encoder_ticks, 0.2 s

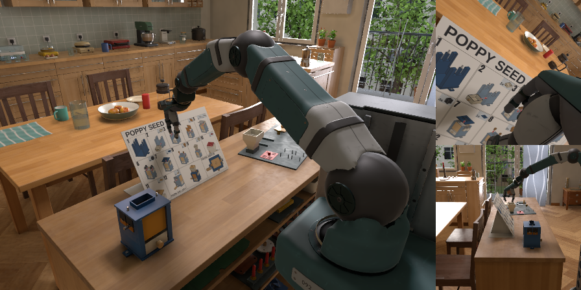R joints 108 56 61 27 -1, -151 -719 1051, -1 0 -100, -29 -96 0, 25, tips 15 19 125, 15 75 125, 6 44 74. Torso joints 739. Base. Camera 504 101 1474, -67 -61 -42, -68 74 1
3271,2681,2737,2353,2036,25,15,19,125,15,75,125,6,44,74,739,0,0,2048

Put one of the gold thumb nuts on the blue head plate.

3272,2682,2736,2354,2036,26,15,19,125,15,75,126,6,44,74,739,-58,0,2049
